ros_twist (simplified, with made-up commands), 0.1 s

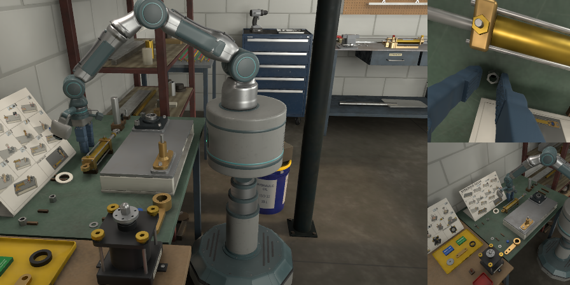R 607 280 851, -1 -1 -100, 0 100 -1, 28. Base. Camera -32 1458 1441, 11 -91 -41, -99 -12 0

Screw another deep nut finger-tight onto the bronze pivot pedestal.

twist: {linear: {x: 0.006, y: 0.002, z: -0.052}, angular: {x: 0.00, y: 0.00, z: 0.00}}
gripper: {position: 0.028}
cmd_vel: {linear: {x: 0.000, y: 0.000}, angular: {z: 0.00}}
